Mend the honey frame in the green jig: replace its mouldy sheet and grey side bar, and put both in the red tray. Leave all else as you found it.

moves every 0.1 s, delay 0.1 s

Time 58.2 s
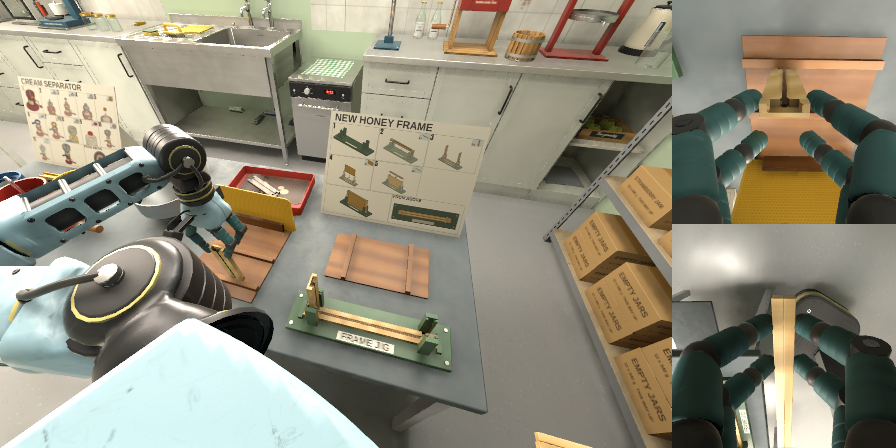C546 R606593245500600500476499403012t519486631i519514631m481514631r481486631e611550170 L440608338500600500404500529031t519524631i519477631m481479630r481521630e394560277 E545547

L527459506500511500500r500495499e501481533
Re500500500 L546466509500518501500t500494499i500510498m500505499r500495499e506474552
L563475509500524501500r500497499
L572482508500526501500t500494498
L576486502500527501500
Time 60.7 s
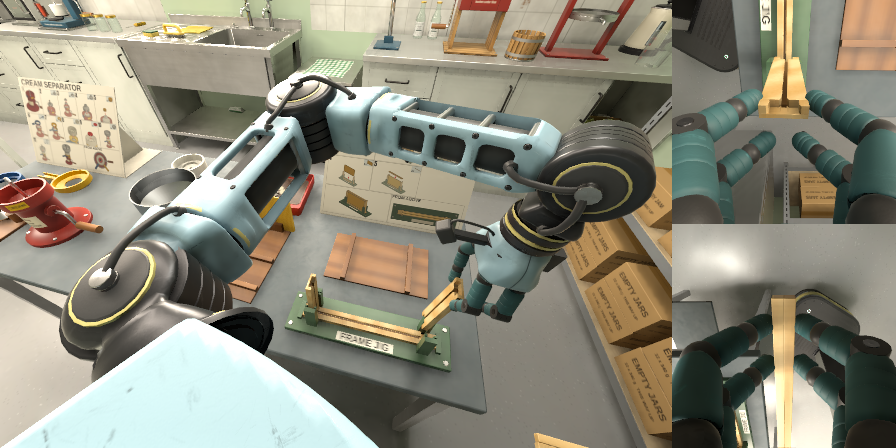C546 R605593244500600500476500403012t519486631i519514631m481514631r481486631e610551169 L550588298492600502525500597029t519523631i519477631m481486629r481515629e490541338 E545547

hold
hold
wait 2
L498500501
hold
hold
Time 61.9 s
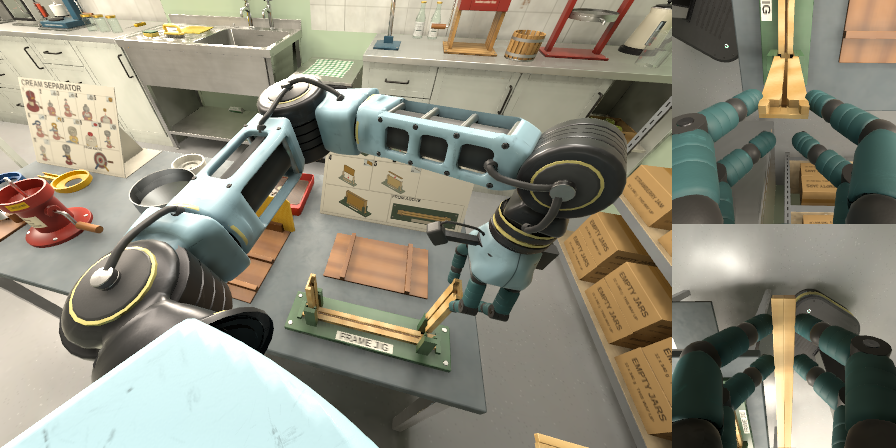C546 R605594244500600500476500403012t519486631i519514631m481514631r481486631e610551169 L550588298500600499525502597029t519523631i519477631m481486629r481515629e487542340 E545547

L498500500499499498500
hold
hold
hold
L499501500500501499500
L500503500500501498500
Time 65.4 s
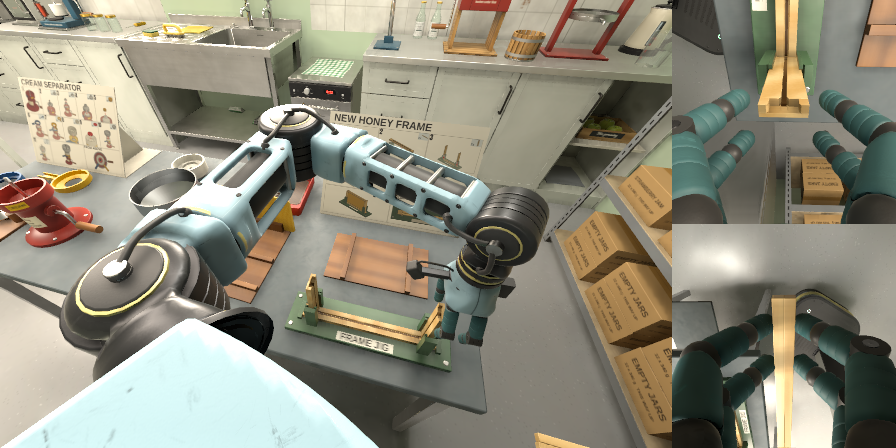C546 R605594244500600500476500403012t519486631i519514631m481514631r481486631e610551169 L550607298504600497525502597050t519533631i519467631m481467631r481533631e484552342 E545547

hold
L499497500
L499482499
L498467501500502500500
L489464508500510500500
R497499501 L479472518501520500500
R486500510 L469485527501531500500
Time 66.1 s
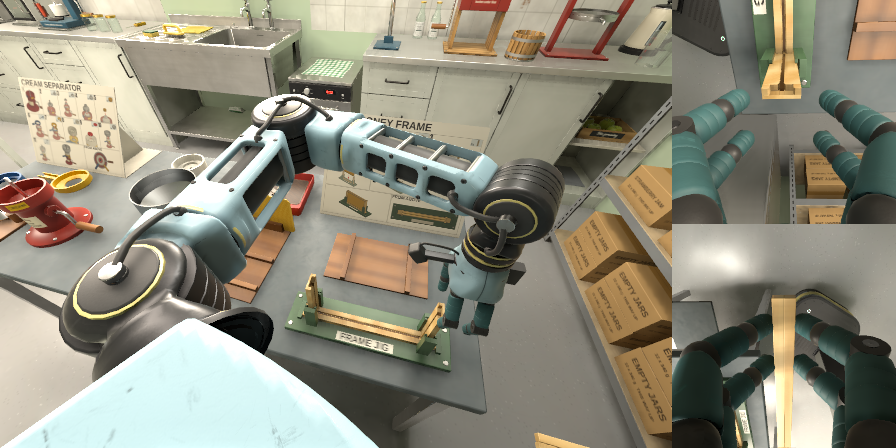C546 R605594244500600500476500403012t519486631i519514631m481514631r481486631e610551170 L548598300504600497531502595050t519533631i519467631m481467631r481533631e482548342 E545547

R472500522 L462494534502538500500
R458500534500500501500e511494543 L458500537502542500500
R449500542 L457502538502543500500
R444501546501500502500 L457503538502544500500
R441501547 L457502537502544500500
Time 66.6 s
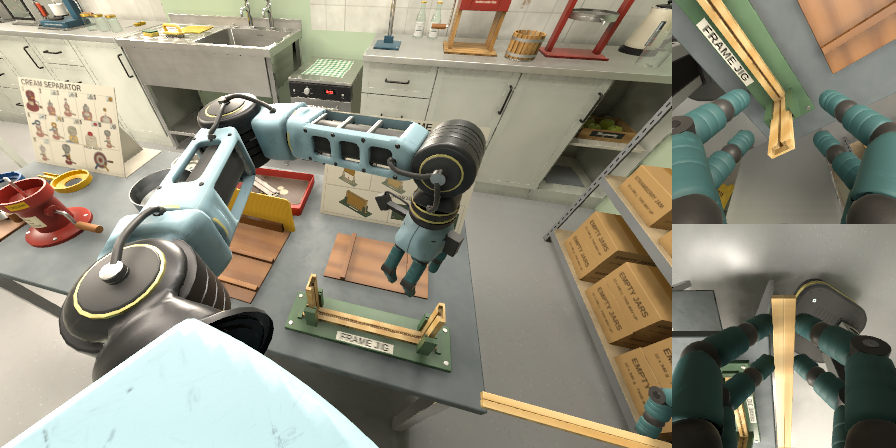C546 R591594256499600499476499403012t519486631i519514631m481514631r481486631e614550182 L533596314504600497578499563050t519533631i519467631m481467631r481533631e463549345 E545547

R441501547 L457502537502543500500
R441501547501500502500e491497571 L457502537502543500500
R441501547e485495569 L458502537502543500500
R441501547502500502500e479495566 L458502537502543500500
R441501547e472495565 L458502537502543501500
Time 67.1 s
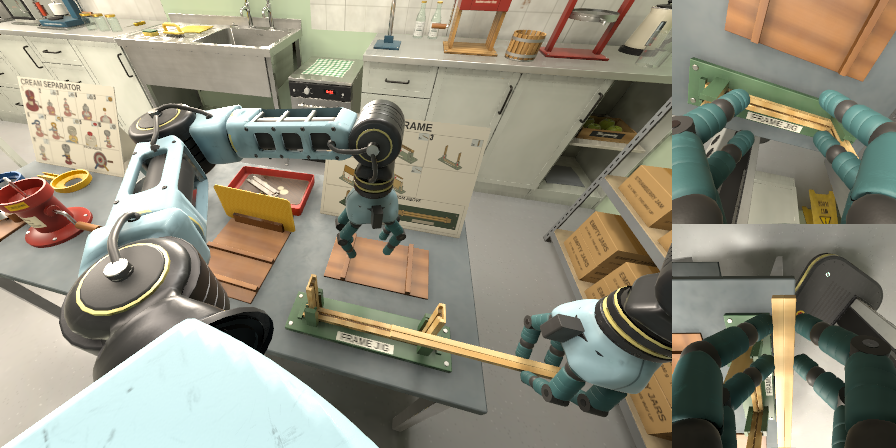C547 R566595277497600499476499403012t519486631i519514631m481514631r481486631e612548212 L514597331503600498600497503050t519533631i519467631m481467631r481533631e439552341 E545547

R442501547502500502500 L458502536502543501500
R444502545 L458501536502543500500
R448504542 L459501536502543500500
R459507533502501502500 L459501536502543500500
R471510523 L459501536502544501500
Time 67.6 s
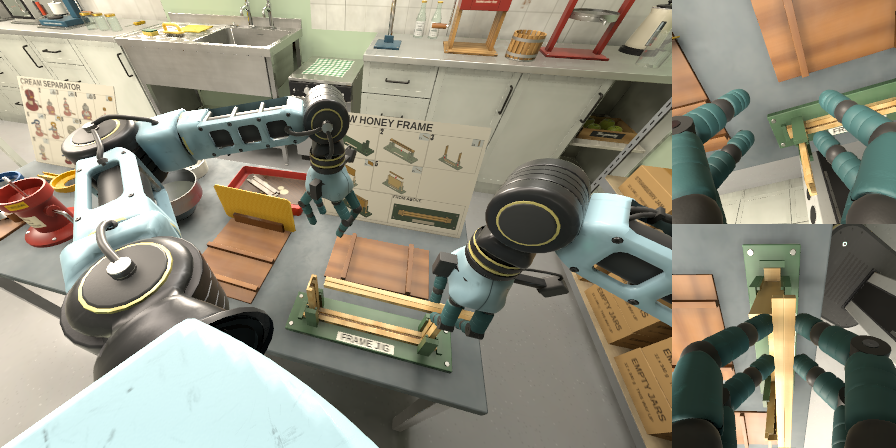C547 R542596297496600500476499403012t519486631i519514631m481514631r481486631e598547238 L496598347502600498581497442050t519533631i519467631m481467631r481533631e423552332 E545547

R485511512 L459501536501544501500
R494511504 L460501536501543501500
R498507500 L460501536501543500500
L459501536502543500500
L459501536502543500500
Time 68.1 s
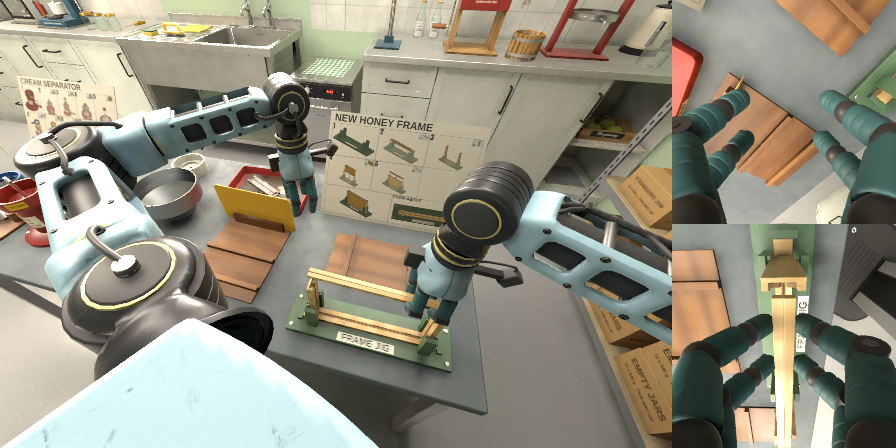C547 R536600301494600501475500403012t519486631i519514631m481514631r481486631e592549245 L477599365501600498523498403050t519533631i519467631m481467631r481533631e413552324 E545547

L460501535502542501500e494502495
Re500497500 L465501530501537501500e497502497
L473500524501530501500e499502499
L484500514501518501500e500501500
L493499506501509501500
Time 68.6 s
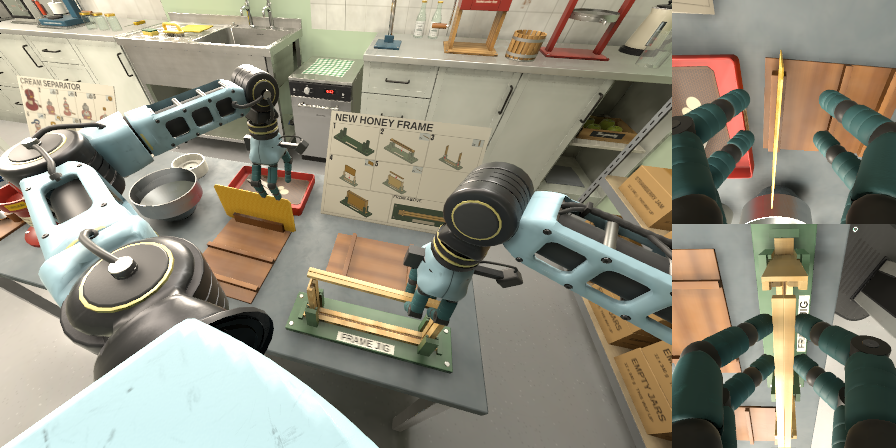C547 R537600301494600502475500403012t519486631i519514631m481514631r481486631e592549245 L463599378500600499473499404050t519533631i519467631m481467631r481533631e411552322 E545547

hold
hold
hold
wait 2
R501500498 L501499498
Rt500503499i499494498m499494498r499506498 L501499497
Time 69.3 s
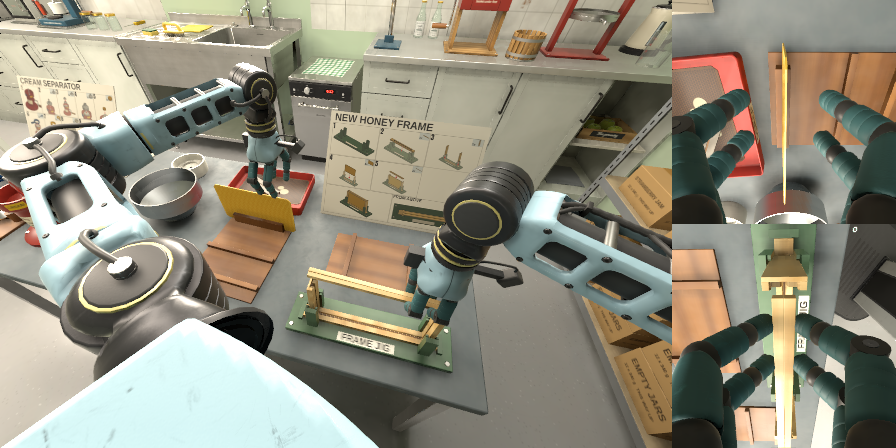C547 R537600301494600502475500403012t519486631i519514631m481514631r481486631e592549245 L462599378500600500470500404050t519533631i519467631m481467631r481533631e411552322 E545547

Ri499494498m499494498r499506498
Ri499494498m499494498r499506498
R500499498
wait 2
R501504498500499500500
R501509498500499499500i499494498m499494498r499506498
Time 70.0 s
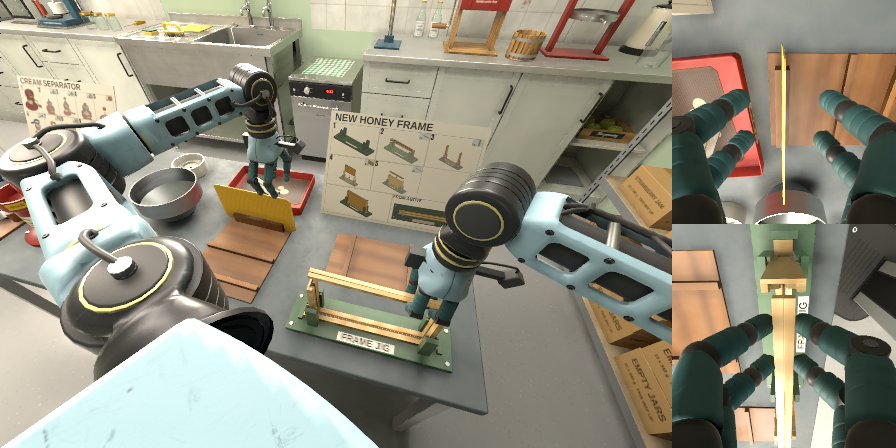C547 R537600301494600502475500403012t519486631i519514631m481514631r481486631e592549244 L462599378499600500471500404050t519533631i519467631m481467631r481533631e411552322 E545547

R501512498i499494498m499494498r499506498
R500511499i499494498m499494498r499506498
R500508499i499494498m499494498r499506498
Ri499494498m499494498r499506498
R502502498i499494498m499494498r499506498
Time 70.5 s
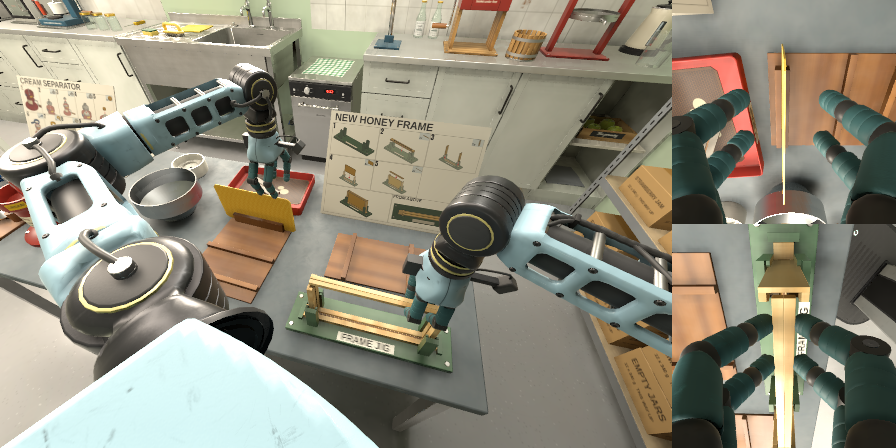C547 R537604301495600501476500403012t519486631i519514631m481514631r481486631e592551245 L462599378499600500470500404050t519533631i519467631m481467631r481533631e411552322 E545547

R503500498i499494498m499494498r499506498
Ri499494498m499494498r499506498
R501500498500500499500i499494498m499494498r499506498
R499501498499500497500i499494498m499494498r499506498
R499501499499500496500i499494498m499494498r499506498
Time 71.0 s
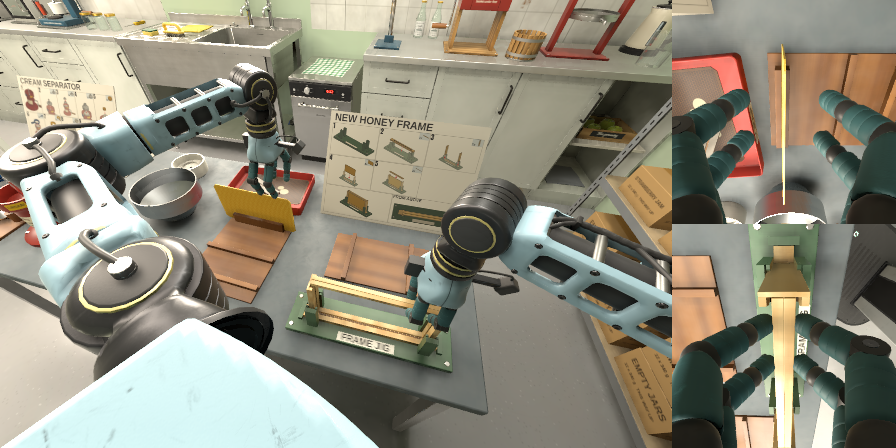C547 R538605301496600501476500403012t519486631i519514631m481514631r481486631e593551244 L462599378499600500470500404050t519533631i519467631m481467631r481533631e411552322 E545547

R499501499499500496500i499494498m499494498r499506498
R500501499499500496500i499494498m499494498r499506498
R500501497i499494498m499494498r499506498
R499501495i499494498m499494498r499506498
Ri499494498m499494498r499506498
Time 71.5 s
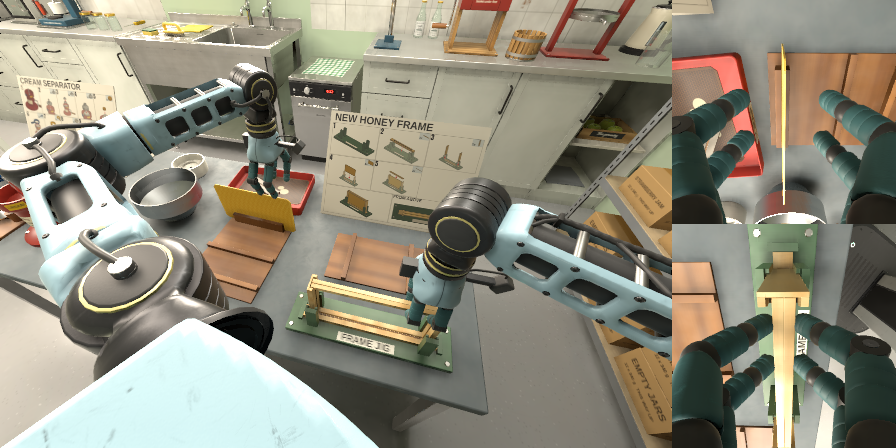C547 R538606301501600499476500403012t519486631i519514631m481514631r481486631e591550246 L463599378499600500470500404050t519533631i519467631m481467631r481533631e411552322 E545547

Ri499494498m499494498r499506498
Ri499494498m499494498r499506498
Ri499494498m499494498r499506498
Ri499494498m499494498r499506498
Rt500503499i499495498m499495498r499504498
Rt500501500i500498500m500498500r500502500
Rt500499500i500501500m500501500r500499500
Rt500497500i500503500m500504500r500497500
Rt500495500i500505500m500505500r500495500
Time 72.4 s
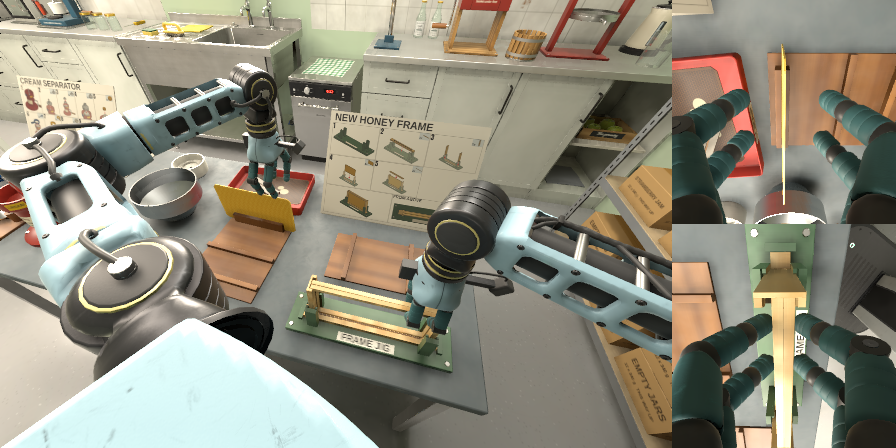C547 R537606300501600500476500403013t519485631i519515631m481515631r481485631e591550246 L463599378499600500470500404050t519533631i519467631m481467631r481533631e411552322 E545547

Rt500492500i500508500m500508500r500492500
Rt500494500m500506500r500494500
Ri500504500
hold
hold
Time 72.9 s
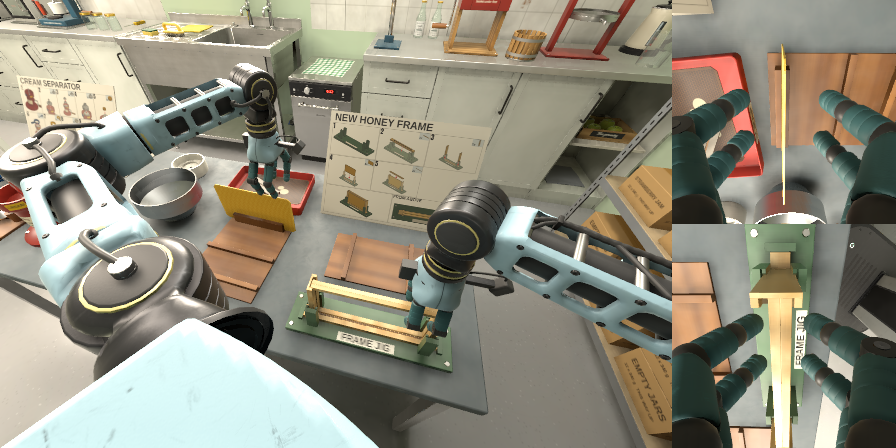C547 R537606300501600499476500403030t519477631i519523631m481523631r481477631e591550246 L463599378499600500470500404050t519533631i519467631m481467631r481533631e411552322 E545547

R500498499
R500491499
R499483497501500501500
R491483488
R483488479
R484496480e500497500
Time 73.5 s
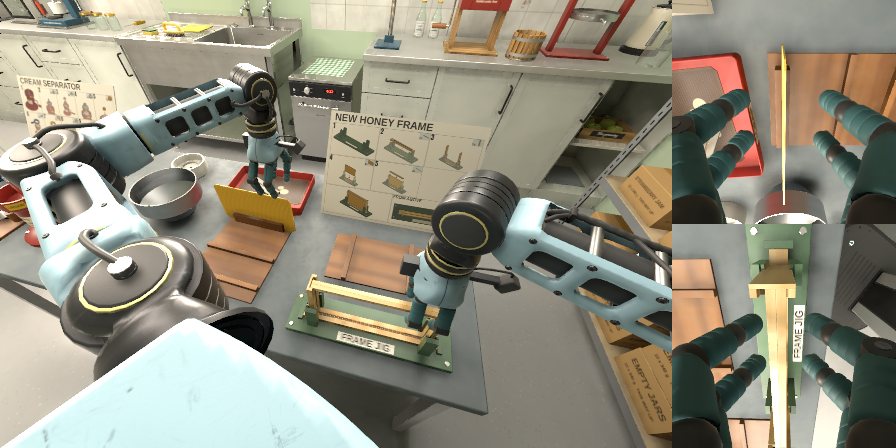C547 R536601298500600500476501403030t519477631i519523631m481523631r481477631e591548245 L462599378499600500470500404050t519533631i519467631m481467631r481533631e411552322 E545547

R490501487e500498500
R496505494e499501501
R499506497e499502501
R500504500 L501499499
R501502502
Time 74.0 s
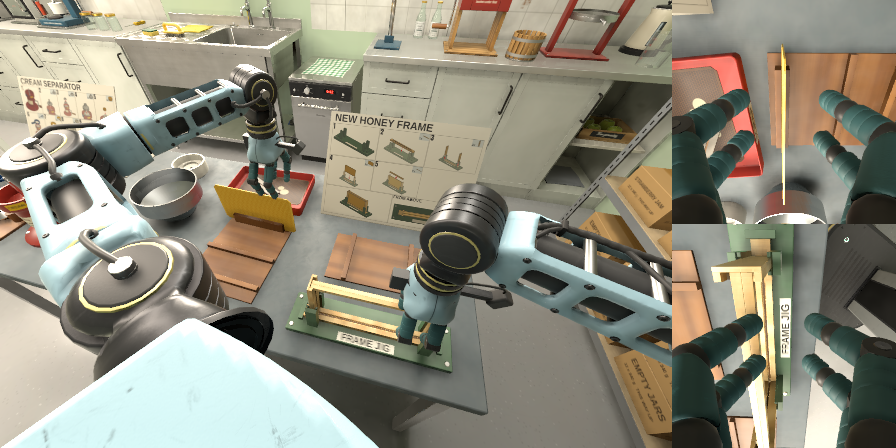C547 R532602294500600500476500403030t519477631i519523631m481523631r481477631e591548245 L463600378499600500470500404050t519533631i519467631m481467631r481533631e411552322 E545547

R501500503
R501500503
R501500503
R501500503
hold
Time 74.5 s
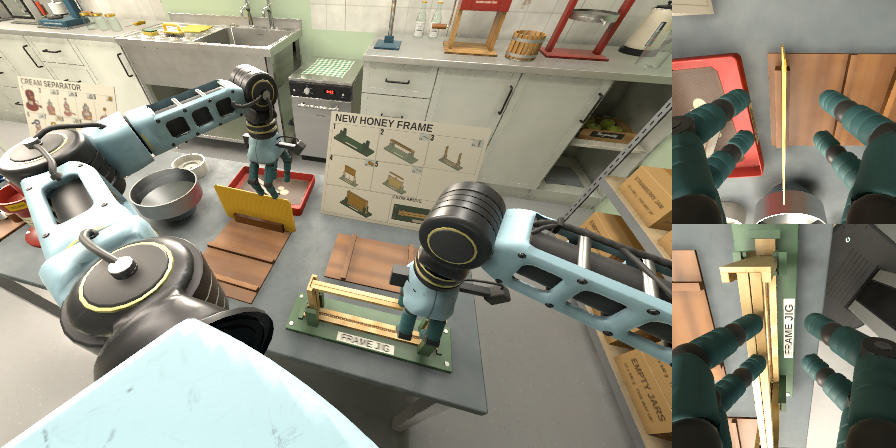C547 R533603296500600500476500403030t519477631i519523631m481523631r481477631e591548246 L463600378499600500470500404050t519533631i519467631m481467631r481533631e411552322 E545547

R501498500
R501493499
R501487500
R502482505
R503481510
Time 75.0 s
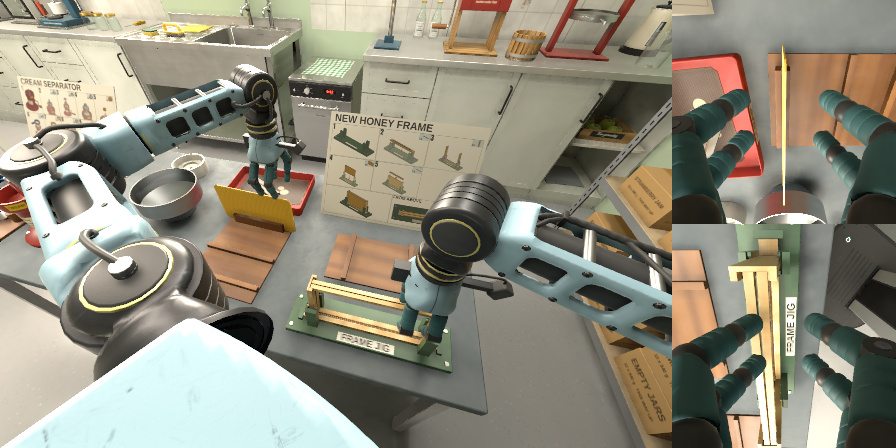C547 R533599297500600500476500403030t519477631i519523631m481523631r481477631e590547246 L463600378499600500470500404050t519533631i519467631m481467631r481533631e411552322 E545547

R502486509
hold
R500498500500500500500
hold
hold
R499502493
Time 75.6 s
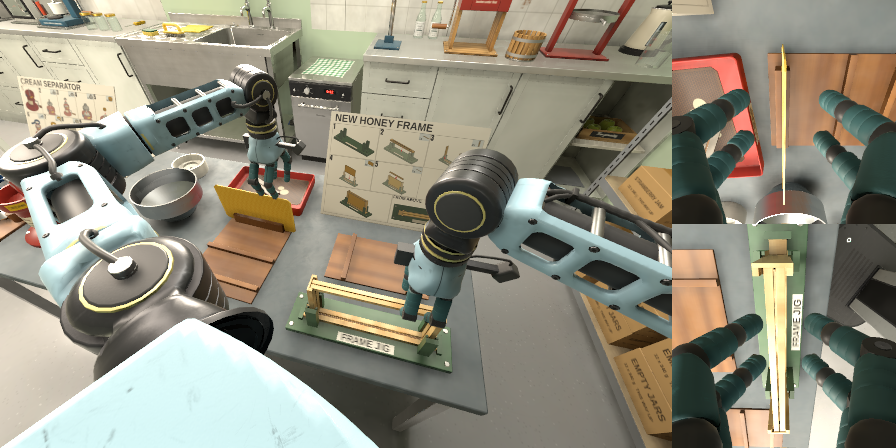C547 R534596300500600500476500403030t519477631i519523631m481523631r481477631e589546247 L463600378499600500470500404050t519533631i519467631m481467631r481533631e411552322 E545547

R498505489500501500500
R497510486
R497514486
R499513490
R500510495
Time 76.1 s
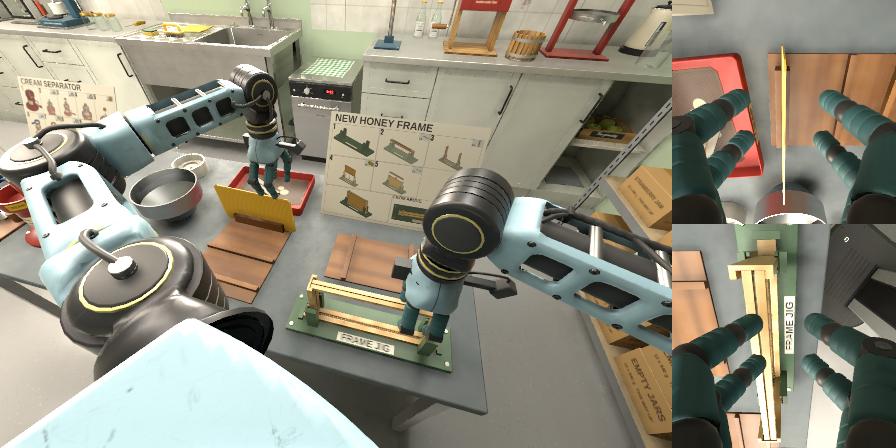C547 R533600295500600500475500403030t519477631i519523631m481523631r481477631e591548246 L463600378500600500470500404050t519533631i519467631m481467631r481533631e411552322 E545547

R500507498
R500506499
R500504499
R500502500
R500500501
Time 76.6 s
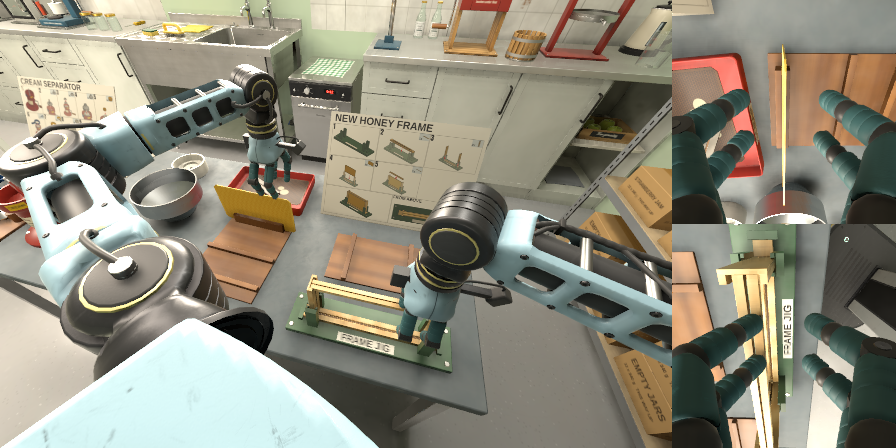C547 R533603295500600500475500403030t519477631i519523631m481523631r481477631e591549246 L463600378499600500470500404050t519533631i519467631m481467631r481533631e411552322 E545547

R501500501
R501500501
R501500501
hold
R500498500
